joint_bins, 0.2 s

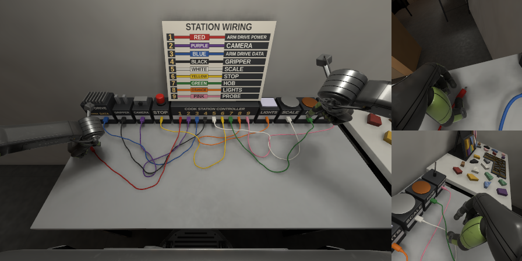R joints 110 70 -115 116 -126 93 -42, 476 -418 1026, 34 3 -94, 9 -100 0, 15, tips 15 25 124, 15 68 126, 6 43 74, -10 40 66, -21 39 60. L joints 87 60 -120 99 -130 83 -17, 457 454 846, 29 6 -95, 24 -97 2, 11, tips 18 -28 107, 17 -66 108, 6 -44 74, -10 -41 66, -21 -39 60. Torso joints 452. Base. Head 0 51. Camera 98 0 1414, 62 0 -78, 0 -100 0

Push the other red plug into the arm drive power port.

128 128 128 128 128 128 128 42 128 128 128 128 128 128 128 128 128 128 128 128 128 128 128 122 115 137 112 151 145 153 31 128 128 128 128 128 128 128 128 128 128 128 128 128 128 128 128 128 128 128 128 128
